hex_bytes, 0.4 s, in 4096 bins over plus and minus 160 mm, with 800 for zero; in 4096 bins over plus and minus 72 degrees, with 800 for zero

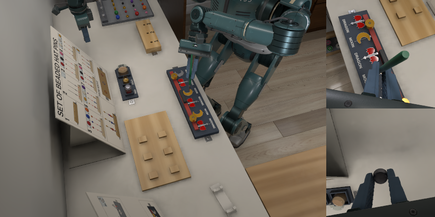R -341 724 975, -1 100 -1, -37 0 93, 24. L 77 728 740, -18 80 -57, -96 -1 29, 7. Base. Camera 843, -2 78 63, 100 3 0

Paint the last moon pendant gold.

800800800800800800D6D87B80F75B7FC7FF806FEE800800800
